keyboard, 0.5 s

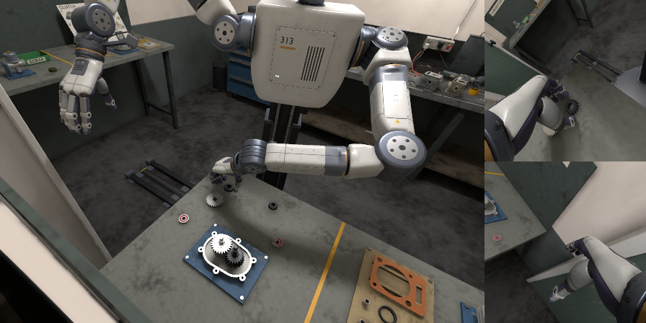R -347 336 525, 0 100 0, -18 0 -98, 96, tips 15 -12 123, 21 106 124, 4 106 125, -13 107 122, -28 104 102. L -5 577 538, 0 100 0, 70 0 -71, 47, tips 15 -15 125, 21 -78 126, 4 -77 125, -12 -78 122, -28 -80 110. Base. Camera 607, 4 66 75, 100 -7 0

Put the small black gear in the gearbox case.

L> d1 f16 w1 x4 middle 0 1 0
